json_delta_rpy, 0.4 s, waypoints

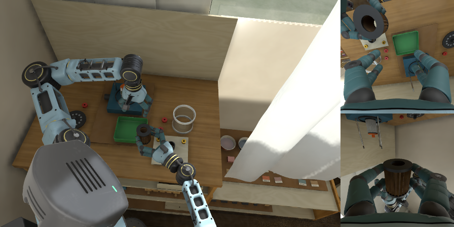R 324 274 220, -25 97 0, -97 -25 0, 48, tips 19 -31 130, 19 33 131, -19 32 131, -19 -32 131. L 337 367 287, 1 1 -100, -69 73 0, 68, tips 19 42 131, 19 -42 131, -19 -42 131, -19 42 131. Base. Camera 137 -150 1052, 33 46 -82, 86 -51 5

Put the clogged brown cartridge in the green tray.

{"right": {"position": {"x": 0.4, "y": 0.1, "z": -0.1}, "grip": 0.30, "thumb": {"thumb_x": 0.0, "thumb_y": 30.1, "thumb_z": -10.0}, "index": {"index_x": 0.0, "index_y": -46.5, "index_z": -21.8}, "middle": {"middle_x": 0.0, "middle_y": -45.9, "middle_z": -22.9}, "ring": {"ring_x": 0.0, "ring_y": 45.6, "ring_z": -21.8}}, "left": {"position": {"x": -14.7, "y": -89.1, "z": 13.9}, "rotation": {"roll": -0.7, "pitch": 0.2, "yaw": -28.3}, "thumb": {"thumb_x": 0.0, "thumb_y": -0.1, "thumb_z": 0.0}, "index": {"index_x": 0.0, "index_y": 0.3, "index_z": 0.0}, "middle": {"middle_x": 0.0, "middle_y": -0.4, "middle_z": 0.0}, "ring": {"ring_x": 0.0, "ring_y": -0.2, "ring_z": -0.5}}}
